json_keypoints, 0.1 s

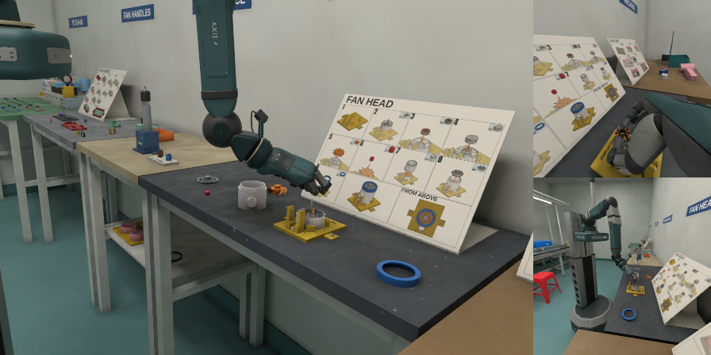R 638 -88 80, 58 40 -71, 57 -82 0, 11, tips 18 28 106, 18 64 108, 6 45 63. Base. Camera 321 -860 343, 26 93 -27, 97 -26 4
{"arm": {"points": [568.1, -135.8, 164.7, 629.2, -74.9, 79.8, 646.7, -100.3, 79.8], "thumb": [18.0, 28.5, 106.5], "index": [17.7, 64.1, 108.1], "middle": [6.3, 44.7, 63.4]}, "base": [0.0, 0.0, 0.000]}

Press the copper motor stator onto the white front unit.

{"arm": {"points": [566.5, -142.9, 161.3, 631.7, -87.4, 76.7, 643.0, -104.0, 76.9], "thumb": [17.7, 30.5, 104.7], "index": [18.6, 59.0, 105.9], "middle": [6.3, 44.7, 64.9]}}
